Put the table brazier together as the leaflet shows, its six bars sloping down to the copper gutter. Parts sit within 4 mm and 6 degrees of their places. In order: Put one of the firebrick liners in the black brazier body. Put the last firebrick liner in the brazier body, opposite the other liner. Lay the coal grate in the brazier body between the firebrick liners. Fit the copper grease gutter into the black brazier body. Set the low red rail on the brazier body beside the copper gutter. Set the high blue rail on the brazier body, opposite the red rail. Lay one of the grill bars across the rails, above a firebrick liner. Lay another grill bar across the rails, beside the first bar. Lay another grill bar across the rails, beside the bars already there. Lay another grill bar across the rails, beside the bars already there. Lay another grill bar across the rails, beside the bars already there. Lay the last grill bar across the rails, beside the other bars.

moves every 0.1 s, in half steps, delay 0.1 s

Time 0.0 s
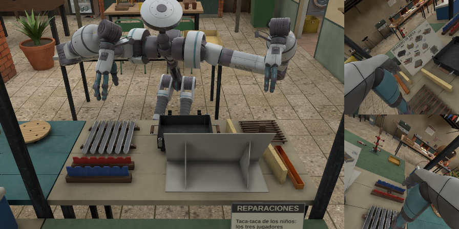C531 R424638535500600501476500403119t521486652i530630654m506630655e351630629 L605641558500600500524500597119t521513652i530370654m506370654e647666655

hold
R500496500 L500496500
R500488500e507510492 L500488500e500490500
R501476503e512512488 L499478502e500480500
R501466503e513502489 L499468502e499470502
R499458502e514490492 L501460503e501460503
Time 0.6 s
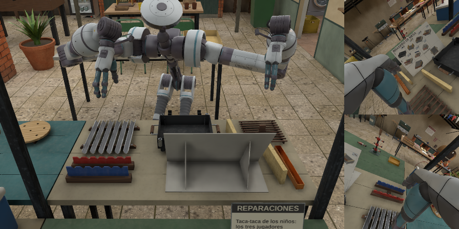C531 R424633535500600501476500403119t521486652i530630654m506630655e353631627 L605636558500600500524500597119t521513652i530370654m506370654e647662655

R500450500e517482492 L502448501e502450504
R502448501e518480490 L500446500e502446504
R500448500499500502500e516474493 L500448500e502446504
R500454500e511472497 L500456500e501454505
R500454500e511470497 L500454500497500501500e501454505
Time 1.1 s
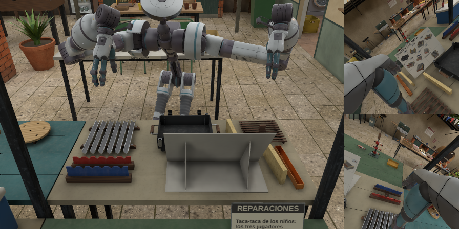C531 R424619535499600500476500403119t521486652i530630654m506630655e357625626 L605623558500600500524500597119t521513652i530370654m506370654e647648656

R500454500e511468497 L500452500e501452505
R500454500e510466499 L500454500e501448505
R500454500e510466499 L500454500e501450503
R500456500e510466499 L500456500e501454503
R500456500e510468499 L500456500e501454503
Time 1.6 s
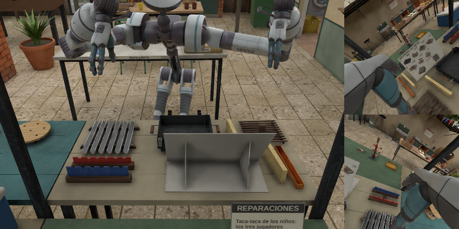C531 R424607535499600500476500403119t521486652i530630654m506630655e360616625 L605610558499600499524501597119t521513652i530370654m506370654e648635657

R500458500e509468501 L500460500e502454504
R500462500e509470501 L500462500e501458503
R500462500e508470502 L500462500e500458504
R502450501e511462502 L500452500e501448505
R502456501e510464503 L499454502e501450505
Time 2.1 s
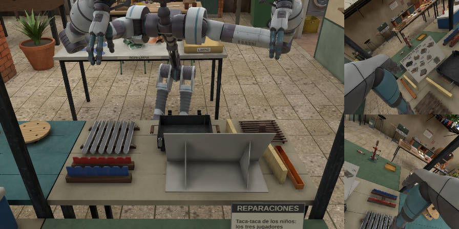C531 R424596535499600500476500403119t521486652i530630654m506630655e363607626 L605599558499600499524501597119t521513652i530370654m506370654e648622659

R502456501e510466503 L499456502e502452508
R500458500e511468505 L500458500e502452508
R500456500e511466505 L500458500e502448508
R500462500e510468506 L500460500e502454508
R500468500e512472507 L500466500e503456511
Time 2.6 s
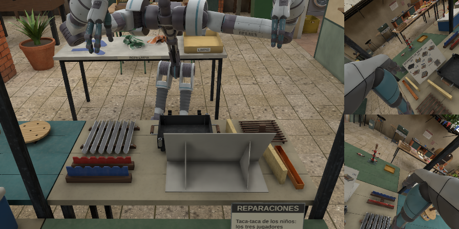C531 R424584536499600500476500403119t521486652i530630654m506630655e366598626 L605588559499600499524501597119t521513652i530370654m506370654e649609661

R498468499e514472508 L500466500e502452513
R499472497e514474511 L501470498e502454513
R499486497e514488508 L499482497e501466510
R500500496e515504502 L498496496503500499500e500480504
R499510495503500499500e511514497 L499506495e500494500
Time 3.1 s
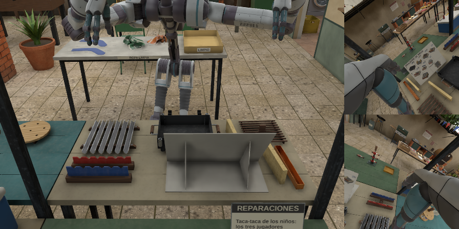C531 R424579535499600500476500403119t521486652i530630654m506630655e369594628 L605583559500600500524500597119t521513652i530370654m506370654e649599664

R500504496
hold
hold
hold
B500501500
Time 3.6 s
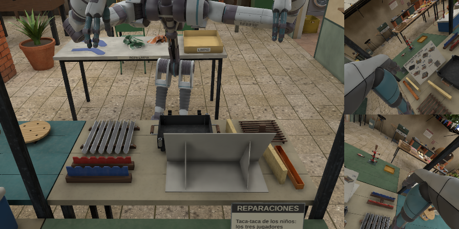C531 R424580535500600501476501403119t521486652i530630654m506630655e370595628 L605583558500600500524500597119t521513652i530370654m506370654e649599663

B502504501
B504509501
B506514502
B507519503
R505498499 L505502499 B509523504
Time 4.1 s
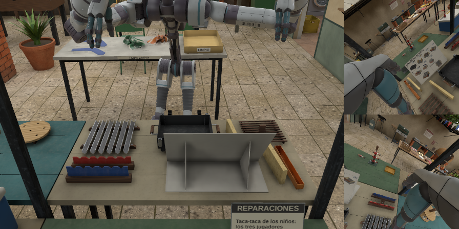C531 R429580531500600501476501403119t521486652i530630654m506630655e375595624 L610583555500600500523500597119t521513652i530370654m506370654e654599661

B511527504
B513530504
B514533505
B514535505
B515537506
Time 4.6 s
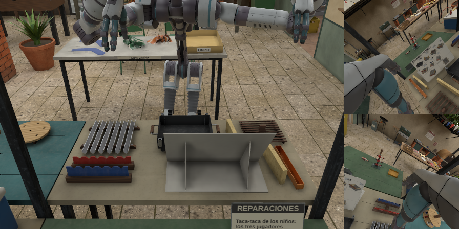C531 R447580520500600501478501402119t521486652i530630654m506630655e391595612 L627583547500600500522500598119t521513652i530370654m506370654e669599654

B515539506
B516539506
B516538506
B515537506
B514536505
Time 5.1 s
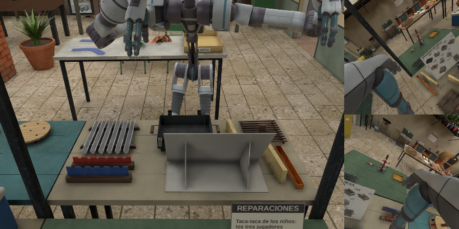C531 R470580506500600501480501402119t521486652i530630654m506630655e411594597 L649583537500600500519500598119t521513652i530370654m506370654e689599645

B514534505
B513531505
B511527504
B509523503
B508519503
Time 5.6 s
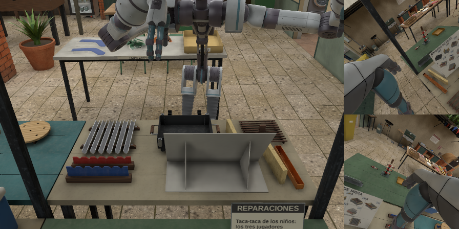C531 R487580496499600501482501402119t521486652i530630654m506630655e427594586 L666583530499600500518500598119t521513652i530370654m506370654e704599638

B506515502
B504510502
B502505501
hold
hold
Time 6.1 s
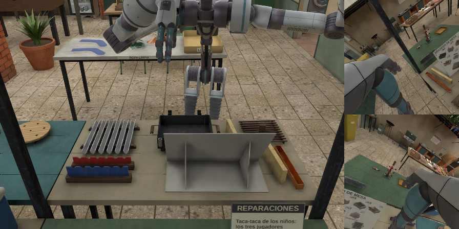C531 R492580493499600501482501402119t521486652i530630654m506630655e432594583 L671583528500600500517500598119t521513652i530370654m506370654e708599636

hold
hold
hold
Rt500501500i500499500m500499500 L493502496t500499500i500501500m500501500
Rt500504501i500496501m500496500 L481504493t500496501i500504501m500504500
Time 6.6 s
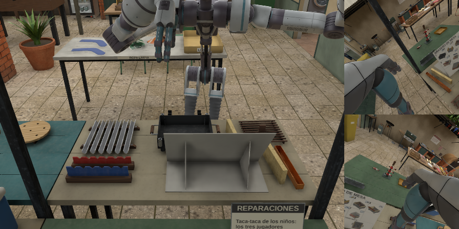C531 R492580493500600501482501402119t521487652i530629654m506630654e432594583 L670583528500600500517500598119t521513652i530371654m506370654e708598637

Rt500507501i500493501m500493500 L463520492500502500500t500493501i500507501m500508500
Rt500509501i500491501m500490500 L449540488500504500500t500491501i500509501m500510500
Rt500510500i500490500m500489500 L434568486500512500500t500490500i500510500m500510500
Rt500510500i500490500m500489500 L423582484499520502500t500490500i500510500m500510500
Rt500510500i500490500m500490500 L415596486499528502500t500490500i500510500m500511500
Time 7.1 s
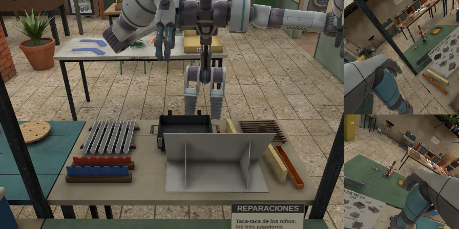C531 R492580493500600501482501402094t522501653i530614655m506616654e432594583 L656596525500600500525500597094t522499653i530385655m506384654e708600636

Rt500511500i500490500m500490500 L410596490499532502500t500489500i500510500m500511500
Rt500511500i500490500m500489500 L402596499499536502500t500489500i500510500m500511500
Rt500511500i500490500m500489500 L398592506499538502500t500489500i500510500m500511500
Rt500510500i500490500m500489500 L396590514500540500500t500490500i500510500m500511500
Rt500510500i500489500m500489500 L397588519500542500500t500490500i500511500m500511500
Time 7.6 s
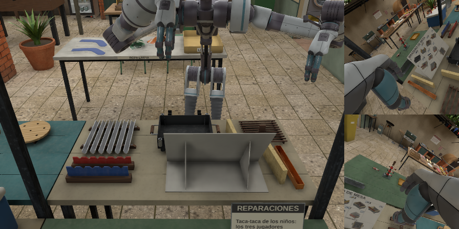C531 R492580493500600501482501402061t522517653i530598655m506598655e432594583 L631621525501600500555500584061t522483653i530402655m506402655e704614630

Rt500509500i500489500m500489500 L397586527499542502500t500491500i500511500m500511500
Rt500509500i500489500m500489500 L397584531501542503500t500491500i500511500m500510500
Rt500509500i500494500m500495500 L398584536501544503500t500491500i500506500m500505500
Rt500503500i500498500m500499500 L398582536501544503500t500501500m500501500
Rt500507498i500492498m500496499 L400586537500542500500t500493498i500508498m500504499
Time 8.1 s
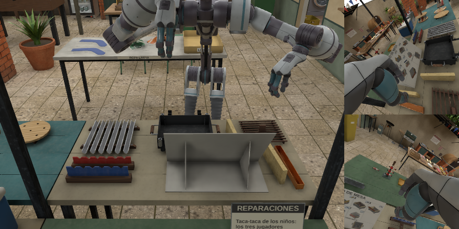C531 R492580493500600501482501402036t522530653i530585655m506586655e432594583 L604643533500600500583500556036t522471653i530415655m506414655e696632623

Rt499500500i500498500m500498500 L404588535500540500500t500499500i500502500m500502500
Rt500502500m500498500 L407592534500538500500t500496500m500502500
Rt501510498i500494498m500497499 L409596534502538501500t500492499i500504499m500503499
Rt500500501i500501500m500499500 L415602532501536503500t502479495i500513496m500508498
Rt500499501 L422604528499532502500t500501500i500499500m500499500
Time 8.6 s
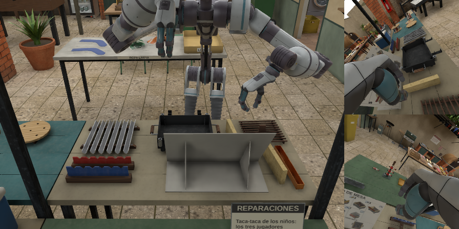C531 R492580493500600501482501402023t522537652i530579653m506582654e432594583 L579668542500600500597500524017t522460651i530424653m506420653e683649617

L437600523500526500500i500493502m500497501
Rt500499500m500501500 L452590518500520500500t499511503
L470574510
L484556507499504502500
L496530502
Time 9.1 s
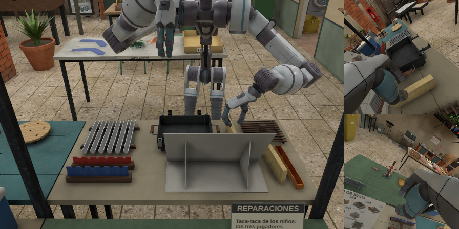C531 R492580493500600501482501402030t521533653i530583655m506583654e432594583 L568690545500600500600500510029t521467653i530417655m506417654e675660617

L499510502500500500500
hold
hold
hold
hold
L502512501
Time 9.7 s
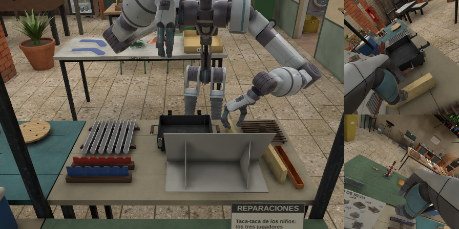C531 R492580493500600501482501402030t521533653i530583655m506583654e432594583 L568692546500600500600500510029t521467653i530417655m506417654e675661618

L503524502499498502500
L503532502
L502532501
L500528500
L500522500
